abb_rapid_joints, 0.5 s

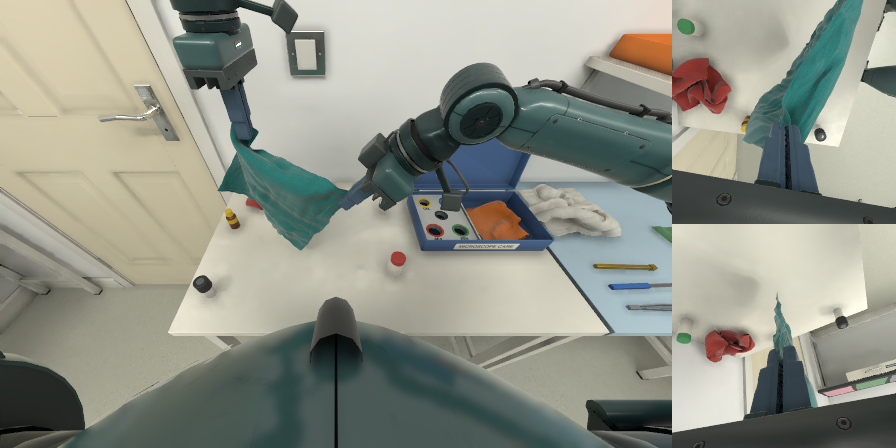R joints 88 44 -76 124 91 -64 8, 392 -20 233, 17 59 -79, -96 30 1, 2. L joints 137 28 -122 90 130 -86 135, 457 144 324, 0 0 -100, -100 8 0, 2. Torso joints 343. Base. Head 0 48. Camera 108 0 489, 67 0 -74, 0 -100 0
T_ROB_R: MoveAbsJ [88.1,43.7,-75.8,123.7,91.5,-63.6,8.4], vmax, fine, tool0;
T_ROB_R: g_MoveTo 1.7;
T_ROB_L: MoveAbsJ [137.3,28.1,-121.6,90.3,130.3,-86.4,134.6], vmax, fine, tool0;
T_ROB_L: g_MoveTo 1.7;
Set_torso [343.0];
Set_base [0.0,0.0,0.0];
Set_head [0.0,48.0];

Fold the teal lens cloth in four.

T_ROB_R: MoveAbsJ [93.9,39.2,-74.6,113.0,104.2,-78.3,-7.7], vmax, fine, tool0;
T_ROB_R: g_MoveTo 0.0;
T_ROB_L: MoveAbsJ [138.3,31.7,-122.3,99.8,128.6,-82.6,143.2], vmax, fine, tool0;
T_ROB_L: g_MoveTo 0.8;
Set_base [-0.1,0.1,0.0];
Set_head [-0.1,47.9];
